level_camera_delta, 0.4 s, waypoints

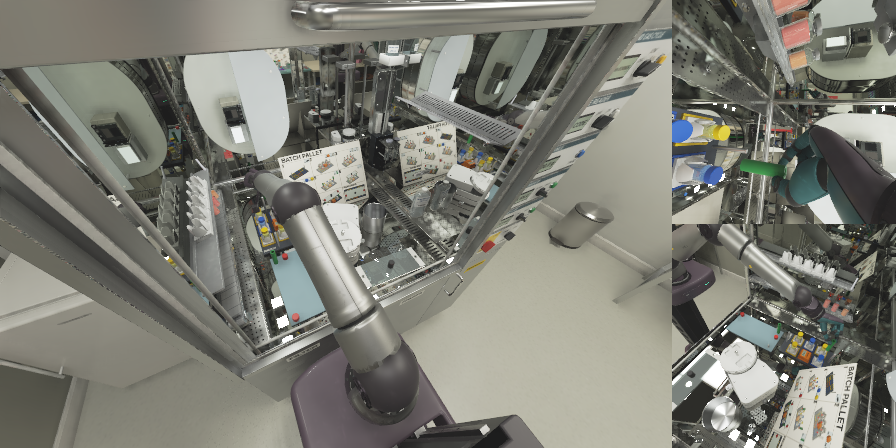R -321 587 798, 15 69 71, -96 -8 28, 6, tips 15 31 124, 16 60 125, 7 45 63, -10 42 56, -22 42 51. Base. Camera 784, 0 72 70, 100 0 0

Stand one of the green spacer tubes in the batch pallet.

R468518536500497501494t501509497i501491497m500500500r499500501l500500500 B500500500
